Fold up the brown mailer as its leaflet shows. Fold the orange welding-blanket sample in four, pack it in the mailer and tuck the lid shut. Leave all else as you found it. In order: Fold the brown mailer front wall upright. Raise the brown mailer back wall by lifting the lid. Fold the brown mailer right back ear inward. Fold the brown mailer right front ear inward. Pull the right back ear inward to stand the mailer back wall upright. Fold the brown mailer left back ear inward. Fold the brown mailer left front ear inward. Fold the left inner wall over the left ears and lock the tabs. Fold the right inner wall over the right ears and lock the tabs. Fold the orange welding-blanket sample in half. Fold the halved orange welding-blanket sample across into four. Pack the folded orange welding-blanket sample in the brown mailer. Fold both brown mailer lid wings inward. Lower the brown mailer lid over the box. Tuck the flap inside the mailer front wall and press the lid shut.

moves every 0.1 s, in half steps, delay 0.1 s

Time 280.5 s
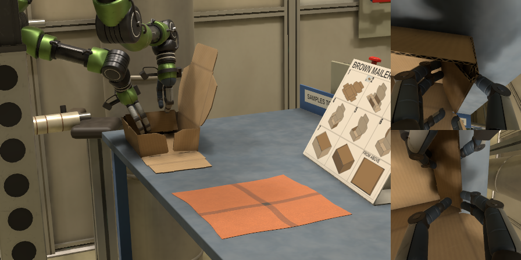C514 R473610759491596528471470591016t500483645i512516646m488516646e450537677 L453626754537593502471509595041t500526645i512466646m488470646e359539739

R501500498
hold
R501498498
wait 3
R499500497
R499504497
R499506497
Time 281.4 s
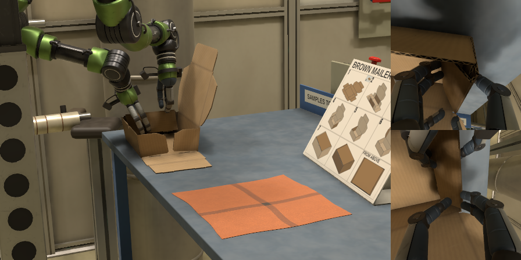C514 R473610759491596528471470591016t500483645i512516646m488516646e451537677 L453626754537593502471509595041t500526645i512466646m488470646e359539739

R499510497
R500510500
R501510498
R501506498
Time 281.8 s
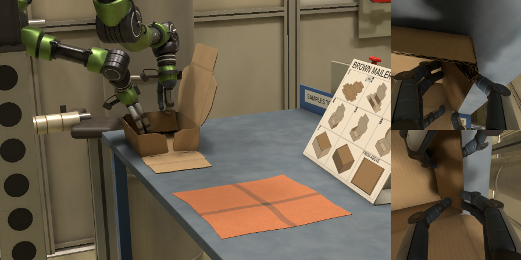C514 R473612759491596528471471591016t500483645i512516646m488516646e451536677 L453626754537593502471509595041t500526645i512466646m488470646e359539739

R499506497
R500508496
R500510496
R501512494i500500501m500500501
R501514494
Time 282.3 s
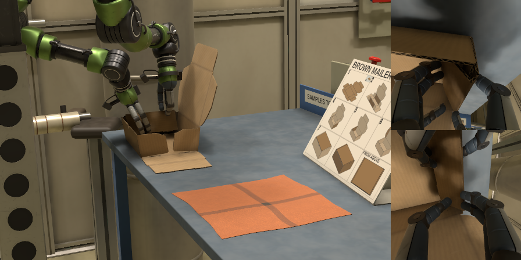C514 R473612759491595529471470591016t500483645i512516646m488516646e451536677 L453626754537593503470509595041t500526645i512466646m488470646e359539739

R501516494
R501518494
R499522493
R500524491i500499501 Lt500497499
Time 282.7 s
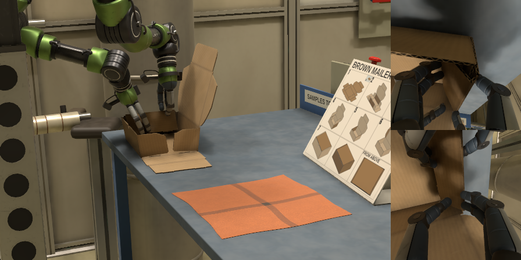C514 R473612759491595529471469591016t500483645i512517646m488516646e451537677 L453626754537593503470509595041t500527645i512466646m488470646e359539739

R500526491 Li500503500
R500500500498500499500 L502500501500500500500
R500500500
Ri500498501m500498501
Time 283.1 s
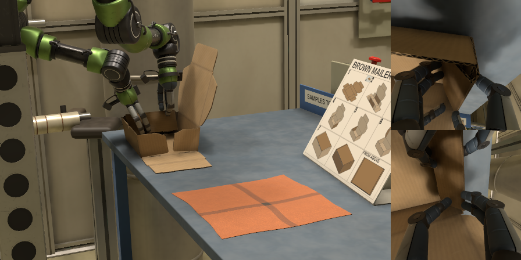C514 R473612758491595530471468590017t500483645i512517647m488517647e451537676 L453626754537593503470509595041t500527645i512466646m488471646e359539739

hold
R499502497i500499501
hold
R498504495496500500500
